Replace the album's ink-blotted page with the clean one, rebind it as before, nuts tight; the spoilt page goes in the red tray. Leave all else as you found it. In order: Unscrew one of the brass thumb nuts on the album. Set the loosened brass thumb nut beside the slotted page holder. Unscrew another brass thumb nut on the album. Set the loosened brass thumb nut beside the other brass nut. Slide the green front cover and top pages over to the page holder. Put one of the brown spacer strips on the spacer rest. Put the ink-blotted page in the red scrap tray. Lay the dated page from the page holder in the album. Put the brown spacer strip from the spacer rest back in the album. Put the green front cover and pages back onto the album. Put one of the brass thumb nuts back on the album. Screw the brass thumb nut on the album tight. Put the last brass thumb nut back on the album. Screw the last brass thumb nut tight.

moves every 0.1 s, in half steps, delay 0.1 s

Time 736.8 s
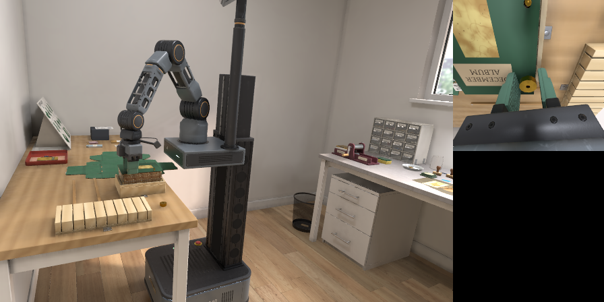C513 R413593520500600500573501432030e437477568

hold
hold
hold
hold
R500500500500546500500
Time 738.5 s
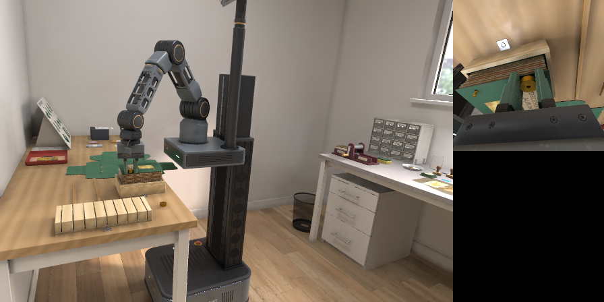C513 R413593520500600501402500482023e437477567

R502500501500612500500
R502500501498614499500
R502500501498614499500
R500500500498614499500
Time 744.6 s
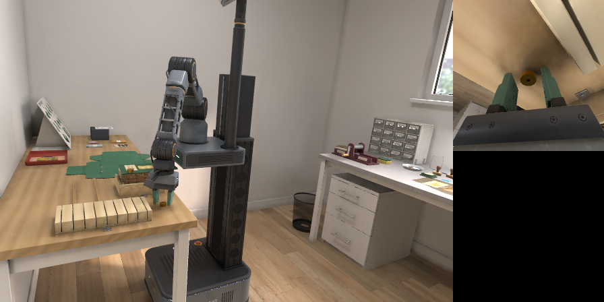C513 R448614499500600501400500510040e453495547

R501508498
hold
hold
hold
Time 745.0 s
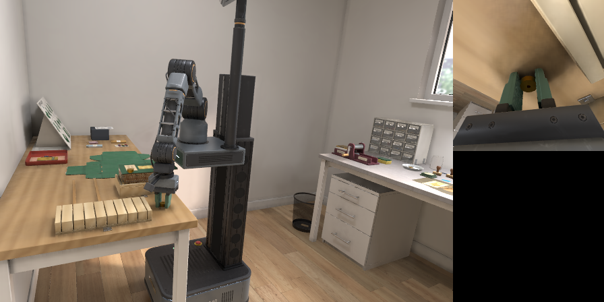C513 R449615499500600501400500510022e454495547

hold
hold
R499488502499490502500
R499476502499478502500
R500462500500464500500
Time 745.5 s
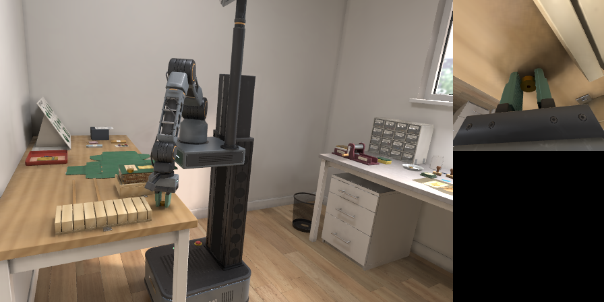C513 R449613499499600500400499502022e454493548

R502450501501452498500
R500436500500442500500
R499428502500434500500
R499422502500428500500
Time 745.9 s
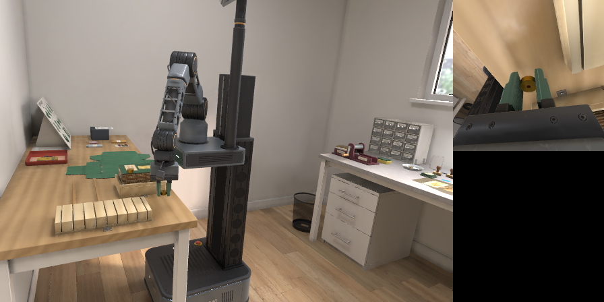C513 R449600499500600500408500462022e454485554

R500422503502426501500
R498430506502424501500
R494444515500424500500
R484468528500426500500
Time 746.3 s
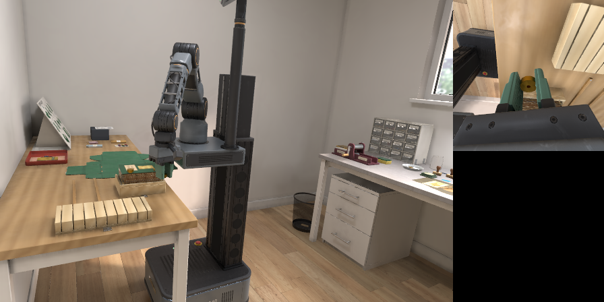C513 R448586500500600500442500419022e455477562

R478488541500424500500
R475500548500424500500
R474502550500424500500
R475502548502424501500
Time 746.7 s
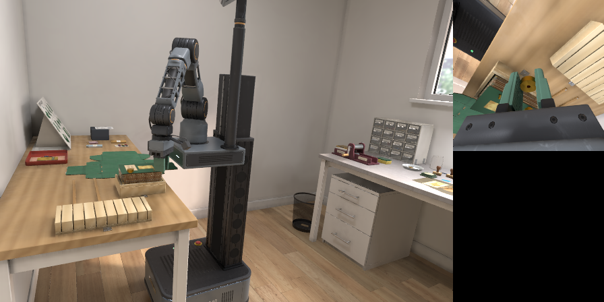C513 R443584510501600500493500400022e453473568

R475502548500424503500
R476502550499426502500
R475502551500426500500
R476502547502428501500
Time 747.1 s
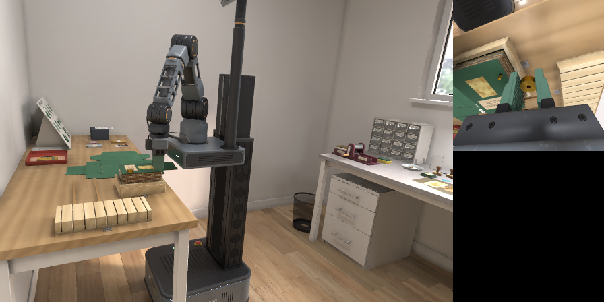C513 R438585520500600500547500411022e451469573

R477502542502430501500
R480500538500440500500
R484500533500452500500
R488500523500466500500
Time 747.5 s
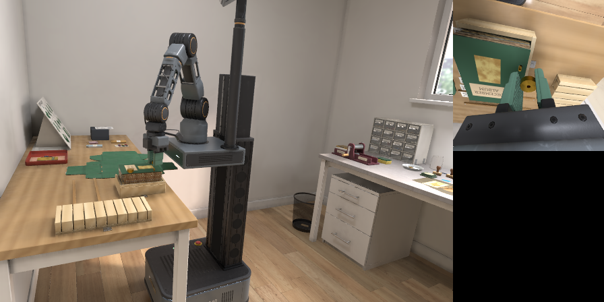C513 R433585528500600500580500440022e449467577

R492500514502478501500
R497500508502488501500
R499500502500496500500
hold
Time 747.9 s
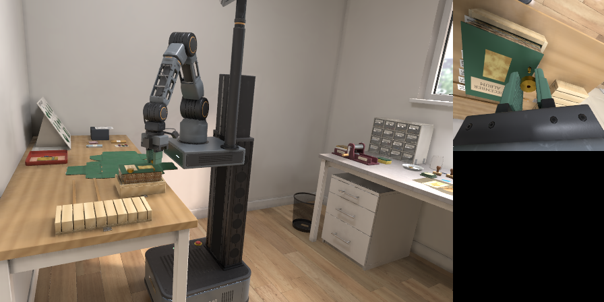C513 R432585530500600500586500449022e449467578

hold
R501510498
R503522500
R503526500
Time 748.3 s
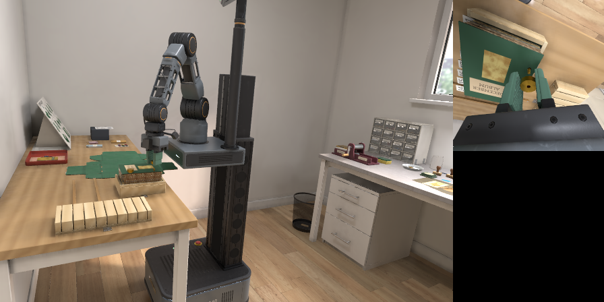C513 R433587530500600500586500449022e448468576

R500520500
R500516500
R498516499
R500510500
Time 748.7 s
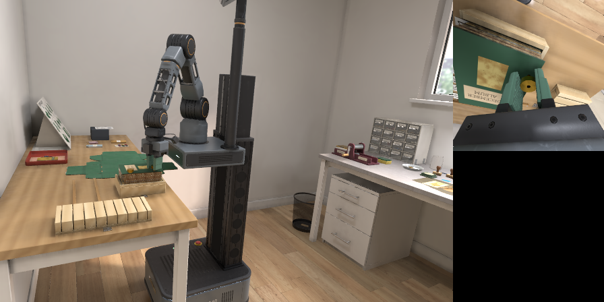C513 R433591530500600500586500449022e447470573

hold
hold
R500500500500546500500
R500500500500592500500
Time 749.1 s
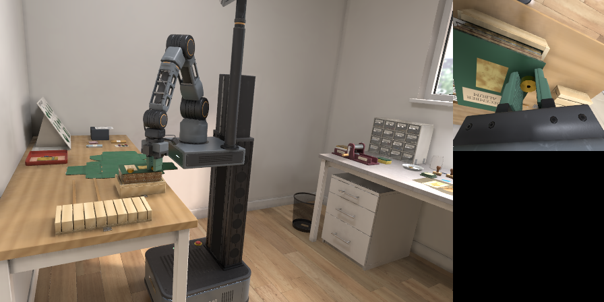C513 R433592530500600500579500438022e447470573

R500502500500612500500
R500500500500614500500
R500500500498614499500
R499502502498614499500
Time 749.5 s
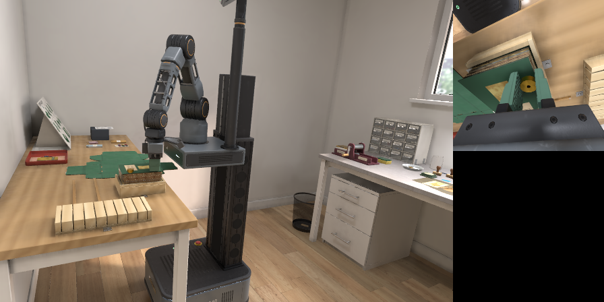C513 R433592530500600500508500400022e447470573

R499502502500614500500
R499500502500614500500
R499500502498614499500
R499502502498614499500
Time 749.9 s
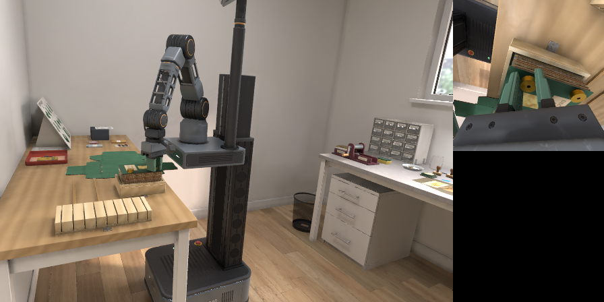C513 R433592530500600500432500427022e447470573

R500502500500614500500
R500500500500614500500
R500500500498614499500
R500500500500614500500
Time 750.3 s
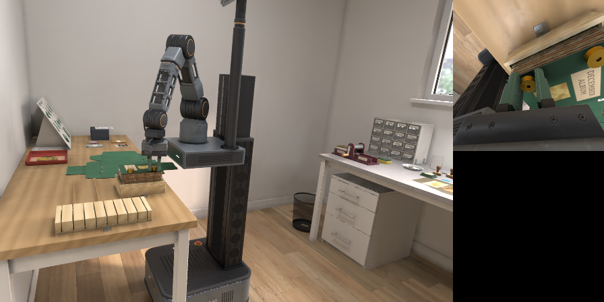C513 R433592530500600500400500502022e447470573

R502500501500614500500
R502500501498614499500
R502500501498614499500
R500502500500614500500
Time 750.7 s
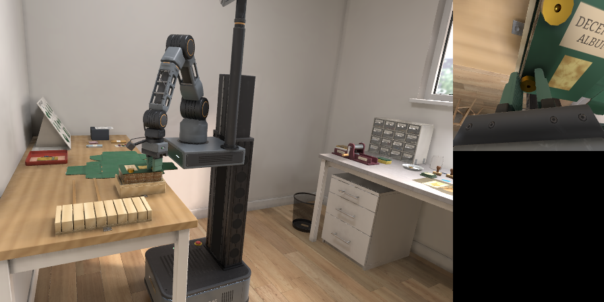C513 R433592530500600500434500575022e447470573

R500500500498614499500
R500500500498612499500
R500500500500614500500
R501500498498614499500
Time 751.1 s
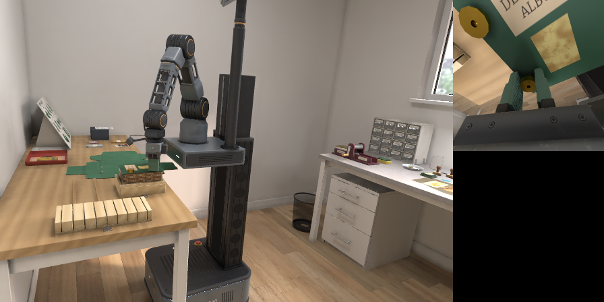C513 R433592530500600501512499599022e447470573

R501500498498614499500
R501500498500614500500
R501500498500614500500
R501500498497614500500
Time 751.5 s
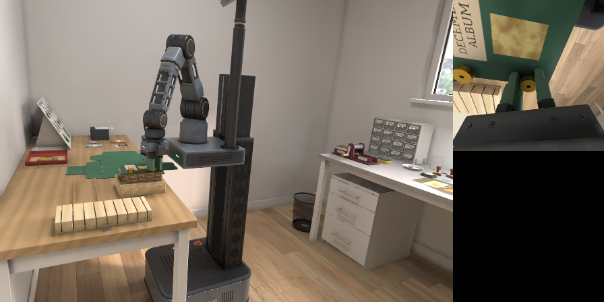C513 R433592530500600501582499558022e447470573

R498500499497614500500
R498502499500606500510
R498502499500568500508
R498500499499526502500
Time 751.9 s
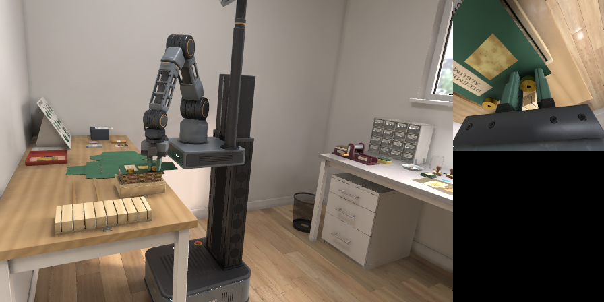C513 R433592530500600501600500492022e447470573

hold
hold
hold
R502500501500492500500
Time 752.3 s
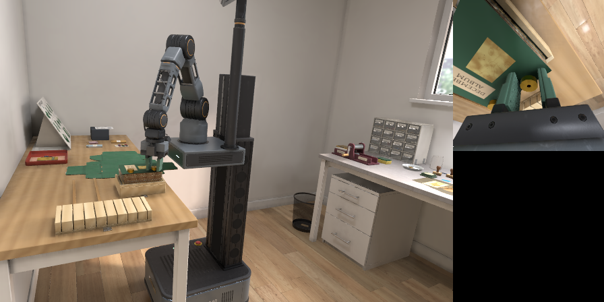C513 R433592530499600500599501489030e447470573

R500500500500454500500
R500500500500412500500
R500500500500390500500
R500500500500386500500
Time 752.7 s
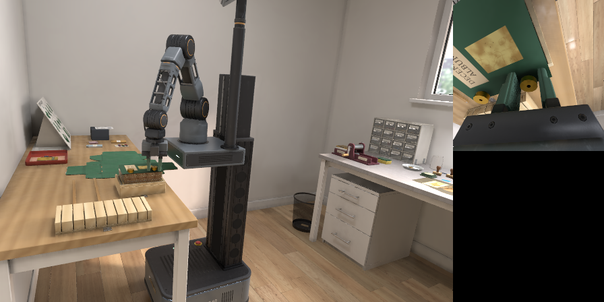C513 R433592530500600500591500542030e447470573

R500500500500386500500
R500500500500386500500
R500500500502386501500
R500500500502388501500
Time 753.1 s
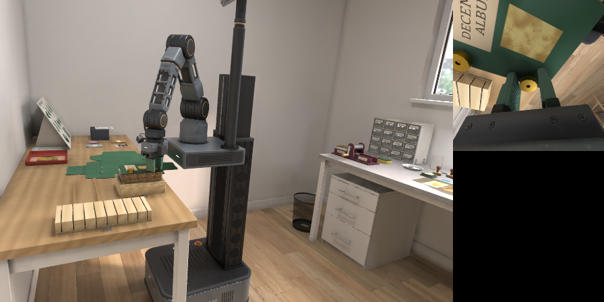C513 R433592530500600500530500595030e447470573

R500500500500388500500
R500500500500386500500
R499500502500386500500
R500500500500386500500
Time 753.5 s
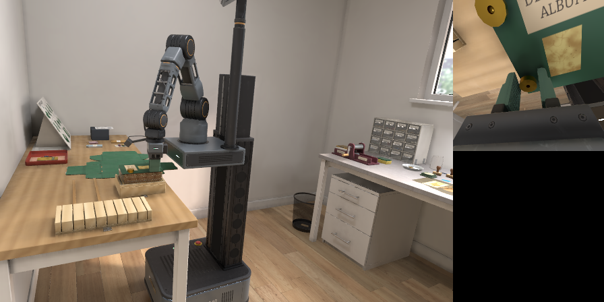C513 R433592530500600500450500587030e447470573

R500500500500388500500
R500500500502386501500
R500500500502386501500
R500500500500386500500
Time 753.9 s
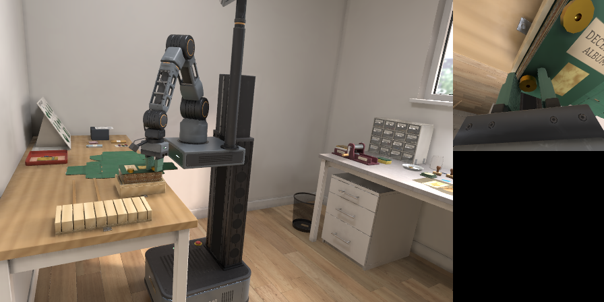C513 R433592530500600501402500521030e447470573

R500500500500386500500
R500500500500388500500
R500500500500388500500
R499500502500388500500
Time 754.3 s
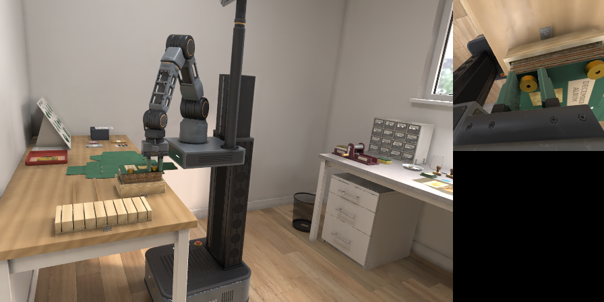C513 R433592530500600500418500442030e447470573

R499500502499386502500
R500500500499386502500
R501498498500386500500
R500498500502386501500
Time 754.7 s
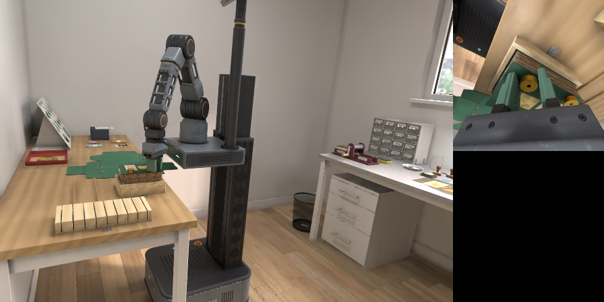C513 R433592530500600500488500401030e447470573

R500500500502388501500
R500500500500388500500
R500500500500386500500
R499500502500394500470
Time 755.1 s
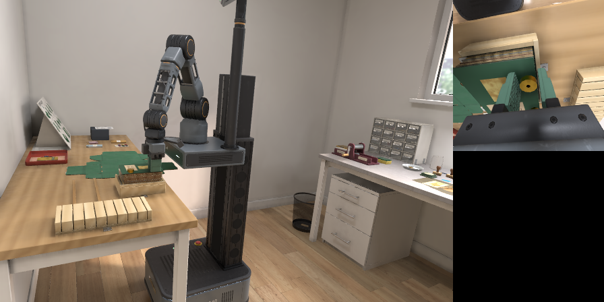C513 R433592530500600500565500424030e447470573

R500500500500430500500
R500500500500468500500
hold
hold
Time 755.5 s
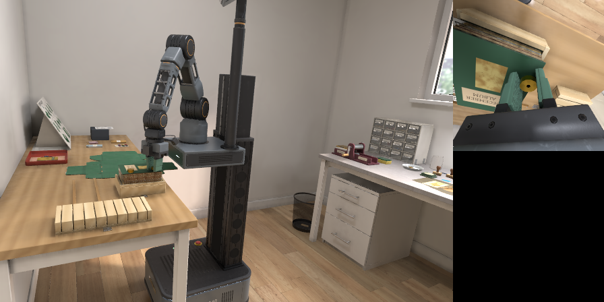C513 R433592530500600500586500450024e447470573

hold
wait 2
R500500500500546500500
R500500500500592500500
R500500500500612500500
